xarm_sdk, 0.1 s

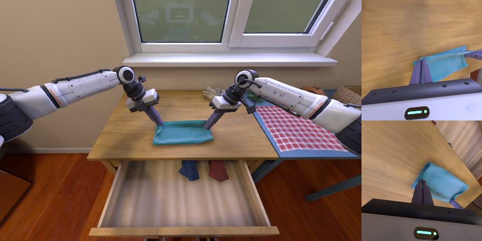R 554 -129 845, 0 38 -93, -44 83 34, 3. L 574 103 850, 0 -38 -92, 0 -92 38, 4. Base. Head 0 45. Camera 151 0 1288, 71 0 -71, 0 -100 0
right.set_servo_cartesian([553.7, -128.9, 845.2, 159.8, 9.2, -155.7])
right.set_gripper_position(18)
left.set_servo_cartesian([573.7, 102.8, 849.9, 157.7, 0.0, -0.1])
left.set_gripper_position(26)
base.move(0.0, 0.0, 0.0)
head.move(0.0, 45.0)

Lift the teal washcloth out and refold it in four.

right.set_servo_cartesian([556.3, -130.6, 847.8, 159.8, 9.2, -156.0])
right.set_gripper_position(131)
left.set_servo_cartesian([573.6, 104.3, 852.5, 158.2, 0.0, -0.1])
left.set_gripper_position(139)
base.move(-0.1, 0.0, 0.0)
